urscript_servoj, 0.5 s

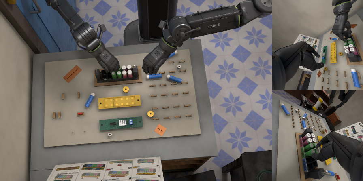R joints -2 52 -18 118 56 -55 -15, 416 -229 96, 3 0 -100, 70 71 3, 10, tips 13 24 104, 13 55 106, 5 38 52, -9 36 47, -18 35 43. L joints 71 25 -90 108 39 -48 37, 482 -79 201, 19 -11 -98, -52 83 -20, 11, tips 13 -23 105, 13 -56 106, 5 -37 62, -8 -34 55, -18 -33 50. Torso joints 871. Base. Camera 960 -101 1364, -32 -3 -95, 7 100 -6
servoj([-0.0298, 0.9122, -0.3171, 2.0680, 0.9766, -0.9604, -0.2617]) # right
rq_move(223) # right
set_thumb([0.013, 0.024, 0.104]) # right
set_index([0.013, 0.055, 0.106]) # right
set_middle([0.005, 0.038, 0.052]) # right
set_ring([-0.009, 0.036, 0.047]) # right
set_little([-0.018, 0.035, 0.043]) # right
servoj([1.2399, 0.4391, -1.5686, 1.8854, 0.6865, -0.8407, 0.6419]) # left
rq_move(220) # left
set_thumb([0.013, -0.023, 0.105]) # left
set_index([0.013, -0.056, 0.106]) # left
set_middle([0.005, -0.037, 0.062]) # left
set_ring([-0.008, -0.034, 0.055]) # left
set_little([-0.018, -0.033, 0.050]) # left
set_torso([0.871])
set_base([0.000, 0.000, 0.0000])

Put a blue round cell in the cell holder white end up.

servoj([0.0455, 0.9995, -0.3209, 1.9602, 0.9921, -0.8441, -0.5687]) # right
rq_move(220) # right
set_thumb([0.013, 0.023, 0.104]) # right
set_index([0.013, 0.056, 0.106]) # right
set_middle([0.005, 0.037, 0.060]) # right
set_ring([-0.008, 0.034, 0.053]) # right
set_little([-0.018, 0.033, 0.049]) # right
set_thumb([0.012, -0.023, 0.105]) # left
set_ring([-0.008, -0.034, 0.056]) # left
set_base([0.000, 0.000, -0.0002])
